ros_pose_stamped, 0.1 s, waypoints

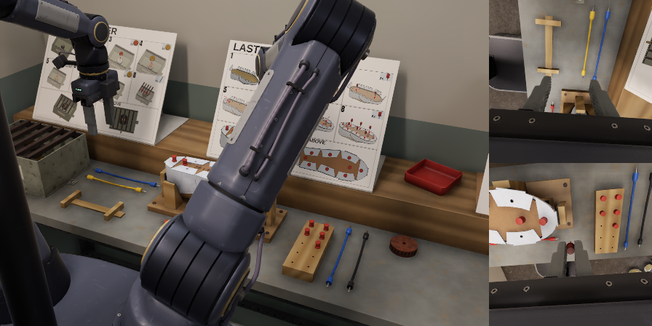R 494 -144 179, 0 0 -100, 1 -100 0, 11. L 485 288 200, 0 0 -100, 100 1 0, 54. Base. Camera -352 -447 689, 80 35 -49, 40 -91 1
right_pose: {position: {x: 0.4937, y: -0.1441, z: 0.1788}, orientation: {x: 1.000, y: 0.005, z: 0.000, w: 0.001}}
right_gripper: {position: 0.0106}
left_pose: {position: {x: 0.4852, y: 0.2883, z: 0.2002}, orientation: {x: -0.704, y: -0.710, z: 0.000, w: 0.001}}
left_gripper: {position: 0.0543}
base: {forward: 0.0000, left: 0.0000, turn_left: 0.000}

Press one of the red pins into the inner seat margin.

right_pose: {position: {x: 0.5173, y: -0.0515, z: 0.1809}, orientation: {x: 1.000, y: 0.004, z: 0.002, w: -0.002}}
right_gripper: {position: 0.0000}
left_pose: {position: {x: 0.4855, y: 0.2887, z: 0.2003}, orientation: {x: -0.703, y: -0.711, z: -0.001, w: -0.001}}
base: {forward: 0.0006, left: 0.0002, turn_left: -0.001}
